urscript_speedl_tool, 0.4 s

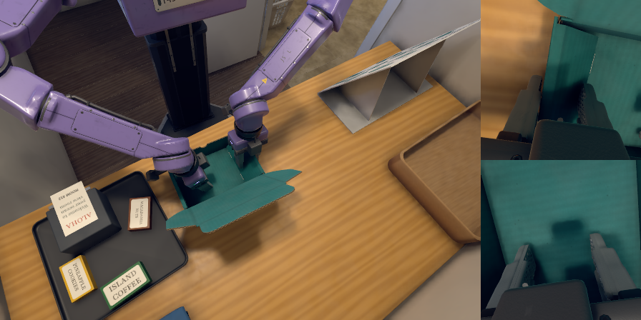R -62 695 268, 24 96 12, 46 0 -89, 60. L 66 670 316, 7 98 -18, -89 -2 -45, 40. Base. Camera 713, 6 90 42, 100 -7 0

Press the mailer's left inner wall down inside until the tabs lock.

speedl(in_tool([0.000, 0.000, 0.000, 0.00, 0.00, 0.00]), a=5) # right
rq_move(93) # right
speedl(in_tool([0.013, -0.015, 0.015, 0.14, 0.70, 0.03]), a=5) # left
rq_move(169) # left
set_base([0.000, 0.000, 0.000])
